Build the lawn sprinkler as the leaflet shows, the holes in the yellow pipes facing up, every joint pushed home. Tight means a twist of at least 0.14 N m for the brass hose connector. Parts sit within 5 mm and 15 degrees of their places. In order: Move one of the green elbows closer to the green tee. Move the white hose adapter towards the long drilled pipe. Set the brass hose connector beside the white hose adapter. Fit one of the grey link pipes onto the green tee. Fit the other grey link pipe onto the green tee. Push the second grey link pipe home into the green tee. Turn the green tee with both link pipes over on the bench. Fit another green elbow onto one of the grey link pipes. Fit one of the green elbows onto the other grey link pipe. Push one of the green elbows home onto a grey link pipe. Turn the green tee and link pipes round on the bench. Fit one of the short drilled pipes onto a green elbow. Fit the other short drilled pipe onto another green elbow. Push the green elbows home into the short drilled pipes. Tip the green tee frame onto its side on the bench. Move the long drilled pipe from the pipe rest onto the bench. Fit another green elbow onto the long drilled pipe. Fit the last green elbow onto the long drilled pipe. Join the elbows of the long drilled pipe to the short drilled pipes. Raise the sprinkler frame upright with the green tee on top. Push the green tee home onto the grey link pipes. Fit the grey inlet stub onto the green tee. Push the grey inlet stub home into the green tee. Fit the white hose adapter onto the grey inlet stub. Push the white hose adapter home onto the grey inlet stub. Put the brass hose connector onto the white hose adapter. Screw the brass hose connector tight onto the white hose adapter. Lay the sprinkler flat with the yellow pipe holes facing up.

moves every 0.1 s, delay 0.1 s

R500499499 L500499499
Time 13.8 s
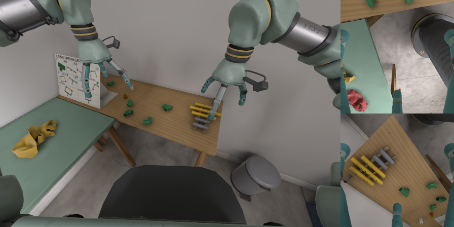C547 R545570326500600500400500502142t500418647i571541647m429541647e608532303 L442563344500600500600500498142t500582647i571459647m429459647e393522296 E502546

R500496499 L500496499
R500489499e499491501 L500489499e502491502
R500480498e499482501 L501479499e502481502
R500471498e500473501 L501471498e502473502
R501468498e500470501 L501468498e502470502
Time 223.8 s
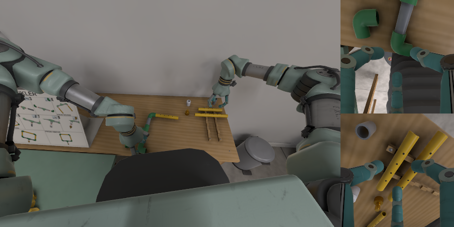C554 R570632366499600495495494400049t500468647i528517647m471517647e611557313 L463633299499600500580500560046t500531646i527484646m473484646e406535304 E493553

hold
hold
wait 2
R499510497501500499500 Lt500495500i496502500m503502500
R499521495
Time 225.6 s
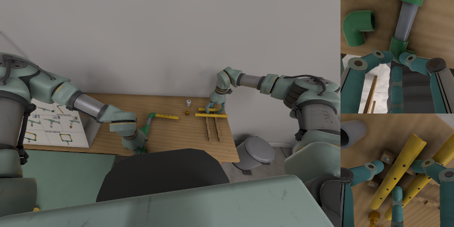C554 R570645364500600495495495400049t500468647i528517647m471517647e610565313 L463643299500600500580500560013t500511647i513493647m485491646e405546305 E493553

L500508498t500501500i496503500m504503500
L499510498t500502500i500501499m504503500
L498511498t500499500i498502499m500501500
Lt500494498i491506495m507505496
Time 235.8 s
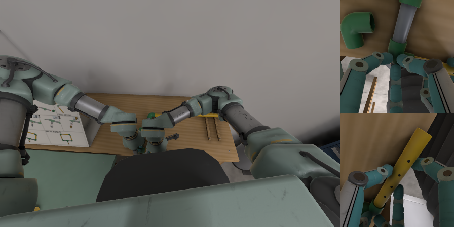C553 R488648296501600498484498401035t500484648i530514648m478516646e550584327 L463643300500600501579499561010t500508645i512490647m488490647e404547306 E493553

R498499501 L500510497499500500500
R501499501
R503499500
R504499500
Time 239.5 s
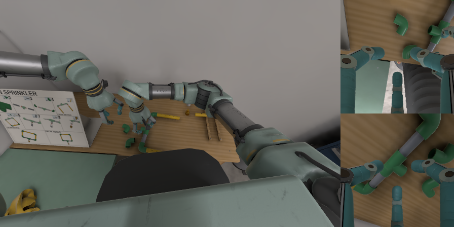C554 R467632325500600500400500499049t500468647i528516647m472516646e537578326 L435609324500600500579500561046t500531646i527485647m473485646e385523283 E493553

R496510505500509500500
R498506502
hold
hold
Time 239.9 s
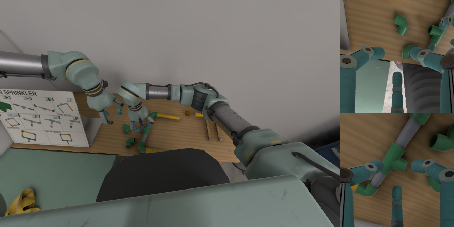C554 R465635328501600500401501512049t500468647i528516647m472516646e535580324 L435609324500600500579500561046t500531646i527485647m473485646e385523283 E493553

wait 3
R502499499 L502499499
R503498498 L503499499
hold
hold
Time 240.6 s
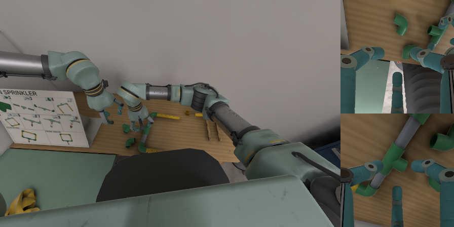C554 R465635328501600500401501513049t500468647i528516647m472516646e535580324 L436609324500600500579500561046t500531646i527485647m473485646e385523283 E493553

hold
hold
R503510500500501501500
R505521501500502501500
R506528502
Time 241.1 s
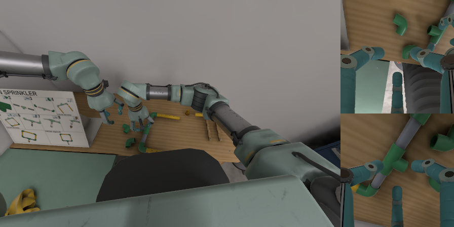C554 R465636328500600500401500513049t500468647i528516647m472516646e536582324 L436609324500600500580500561046t500531646i527485647m473485646e385523283 E493553

R505526501500502500500
R503524501
R502521500
R501515499
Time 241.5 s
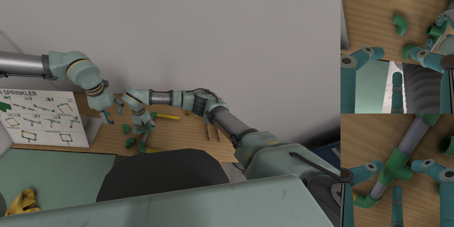C554 R466645328500600500401500515049t500468647i528516647m472516646e536587322 L436609324500600500580500561046t500531646i527485647m473485646e385523283 E493553

hold
hold
hold
R501499499
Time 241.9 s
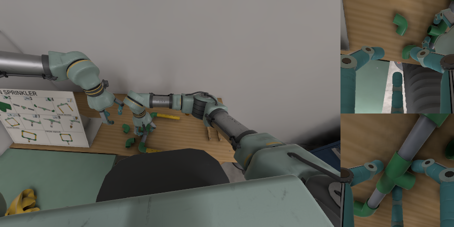C554 R466648328500600500401500515049t500468647i528516647m472516646e536589322 L436609324500600500580500561046t500531646i527485647m473485646e385523283 E493553

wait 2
Re499492503
Re499485506
Re499476509
Re498474509
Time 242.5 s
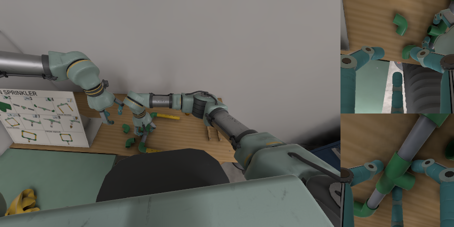C554 R466648328500600500401500515049t500468647i528516647m472516646e536585323 L436609324500600500579500561046t500531646i527485647m473485646e385523283 E493553

Re498475508
hold
hold
hold
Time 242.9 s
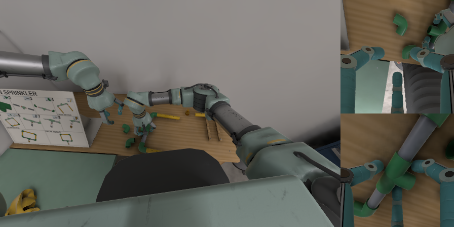C554 R466648328500600500401500515049t500468647i528516647m472516646e536579325 L436609324500600500579500561046t500531646i527485647m473485646e385523283 E493553

hold
hold
Rt500505500i496497500m504498500 Lt500495500i495503500m504502500
hold
Rt500505500i496497500m504498500 Lt500495500i495503500m504502500
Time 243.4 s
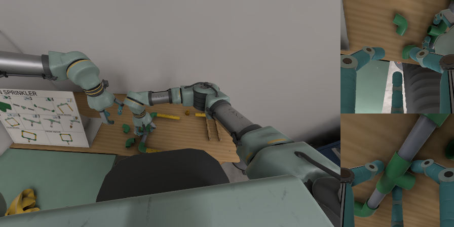C554 R466648328500600500401500515044t500470647i526515647m474515646e536579325 L436609324500600500580500561041t500528647i525486647m475486646e385523283 E493553

Rt500505500i495497500m504498500 Lt500495500i495503500m504502500
Rt500501500m504498500 Lt500495500i495503500m504502500
Ri495497499m504498500 Lt500495500i495503499m504502500
Ri495497499m499500500 Lt500495500i495503499m504502500
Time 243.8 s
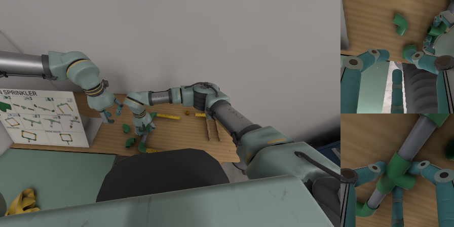C554 R466648328500600500401500515037t500472647i522513647m478513647e536579325 L436609324500600500580500561028t500521646i518490647m480488646e385523283 E493553

Ri495497500 Lt500495500i495503500m504502500
Ri495497500 Lt500495500m504502500
Ri495496499 Lt500495500i496502500m504502500
Rt500515494i483489490m517490492 Lt500495500i495503500m504502500
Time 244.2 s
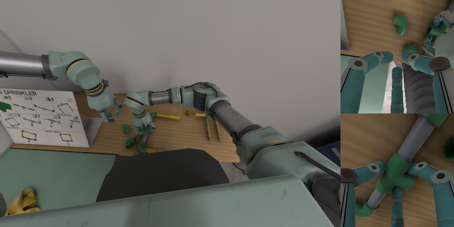C554 R466648328500600500401500515036t500472647i519512648m477514647e536579325 L436609324500600500579500561016t500515647i513492647m484491646e385523283 E493553

Rt500528486i469481477m532481480 Lt500495500m504502500
Rt500537477i461476463m541477466 Lt500495500i495503500m504503500
Rt500532483i466479472m535481475 Lt500495500i495503500m504503500
Rt500526487i472481479m529484481 Lt500495500i495503500m504503500
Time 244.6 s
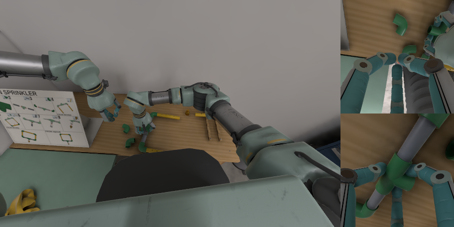C554 R466648328500600500401500515030t500475646i517511646m480511645e536579325 L436609324500600500579500561004t500509647i508496647m489494647e385523283 E493553

Lt500495500m505502500
Li497502499m505502500
Lm505503500
R501497499500500501500 L504491500t500496498i495504497m503502498
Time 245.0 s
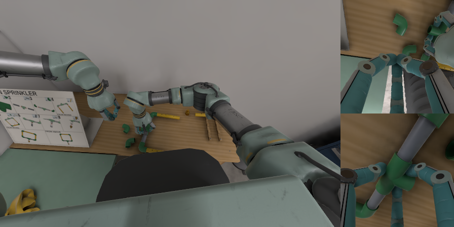C554 R466648328500600500401500515030t500474646i517511646m480512645e536579325 L436609324500600500580500561000t500507648i507495648m492495648e385523283 E493553

R501495499501499503500 L510479501500498500500t500494497i493505496m505503496
R502489499502499507500 L517463503500497501500
R503482499502499511500 L524450505500496501500i493505496m505503497
R506475498503500515500 L530442506500495500500
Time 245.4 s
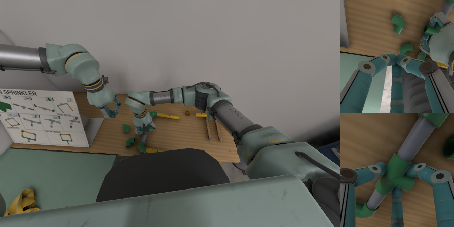C554 R467646328495600501401495514030t500474646i517511646m480512645e540579326 L440601325500600500578500563000t500506647i506495648m493495647e388518283 E493553

R508469498503500519500 L535440508500495500500
R510465497503500521500t500529485i468478475m532481478 L539446508500495500500
R512463497503500523500t500532482i465476470m536479473 L541457509500495500500t500495497
R515464497503500524500t500535479i462475465m539477468 L542468509500496500500i494504496
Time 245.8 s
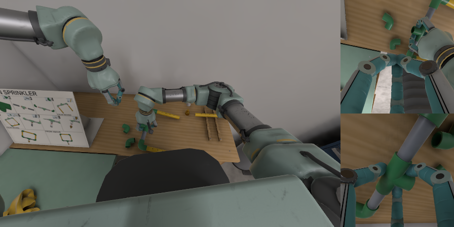C554 R468638328477597504404477514030t500474646i517511646m480512645e550580327 L449585327500600500575500566000t500506647i506495648m493495647e394510284 E493553

R517465496504500524500m538478469 L542478510500496500500
R520466496504500524500 L544484510500496500500e539489520
R521467495504500524500e554527480 L545489510500496500500t500496498
R523469495504500524500e553534474 L546493510500496500500
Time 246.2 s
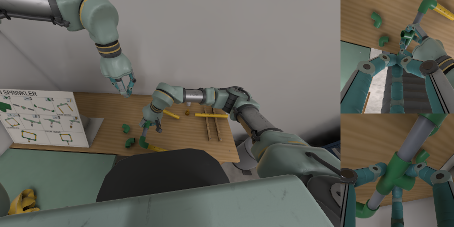C554 R472627327453588507413452513030t500475646i517511646m480512645e567585325 L461579331500600500572500570000t500506647i506495648m493495647e404505289 E493553

R525471495504500524500e550541467 L547496511500497500500
R527473495504500523500e548543462 L546498511500497500500
R529475495504500523500e545543456 L546499511500497500500
R530477495504500523500e544539453 L546501510500497499500i494503497
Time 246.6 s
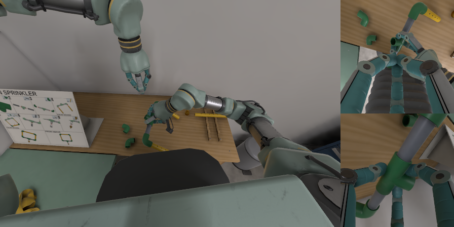C554 R478618326432573510428431511030t500475646i517511646m480512645e583596316 L476577335499600500569501572000t500506647i506495647m493495647e417504296 E493553

R531479495504500524500 L546502510500496499500
R532481494504500524500 L545506510
R533483493504500524500 L543512510501496500500t500497498i495503497
R534486493504500523500 L540517509501497500500
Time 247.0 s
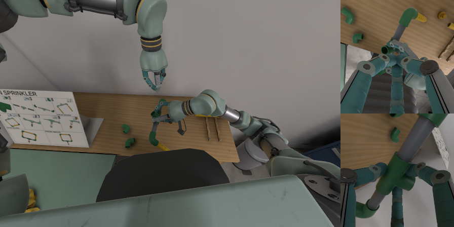C554 R489610325414550513451413507030t500475646i517511646m480511645e600609298 L491579339500600499566501575000t500506647i506495648m493495647e433506302 E493553

R534488493504500523500i463474465m538477469 L536521508501497500500
R534490493504500523500 L532521507500497500500
R535492493504500524500 L529522507500497500500t500496498
R534495494504500523500 L525520506
